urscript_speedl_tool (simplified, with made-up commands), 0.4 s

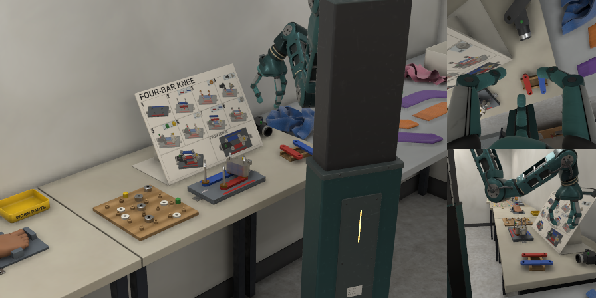R 157 887 2279, 0 100 -1, 98 -1 -22, 63, tips 0 -39 153, 34 20 152, -35 20 153. Base. Camera 1052, 0 42 91, 100 1 0

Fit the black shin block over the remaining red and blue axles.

speedl(in_tool([0.187, -0.146, 0.008, 0.00, -0.01, 0.54]), a=5)
rq_move(146)
set_thumb([0.000, 0.000, 0.000])
set_index([0.000, 0.000, 0.000])
set_middle([0.000, 0.000, 0.000])
set_base([0.000, 0.000, 0.000])
